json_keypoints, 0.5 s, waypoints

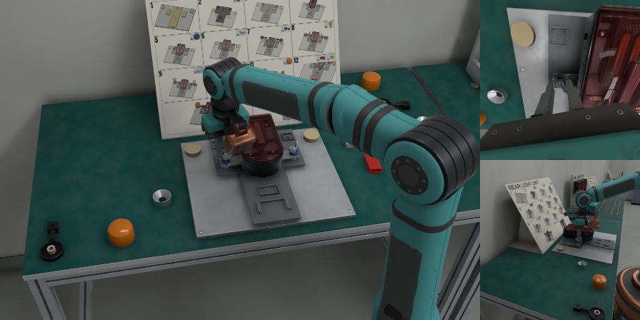R 591 272 80, 0 0 -100, 24 -97 0, 24. Base. Camera -447 483 1035, 71 -17 -68, -23 -97 1
{"arm": {"points": [591.2, 271.3, 200.1, 585.9, 292.9, 80.2, 596.4, 250.3, 80.1]}, "base": [0.0, 0.0, 0.000]}

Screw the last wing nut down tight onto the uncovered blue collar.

{"arm": {"points": [591.4, 271.3, 195.9, 588.0, 283.2, 75.9, 594.3, 259.6, 75.9]}, "base": [0.0, -0.4, 0.000]}
